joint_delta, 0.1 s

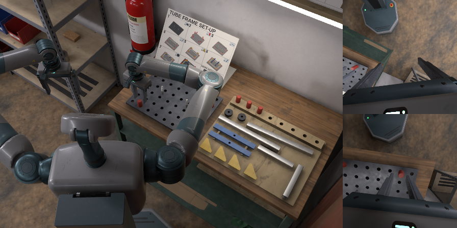R joints 83 28 -81 106 -95 96 -67, 576 -93 99, 0 0 -100, 59 81 0, 44. L joints 115 47 -102 116 -72 89 -113, 524 238 237, 0 0 -100, 0 100 0, 128. Torso joints 715. Base. Camera -490 -259 1510, 57 1 -82, -2 -100 -2

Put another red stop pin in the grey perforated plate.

R516566518534529517470500 L500499500500500500501500 B500500500
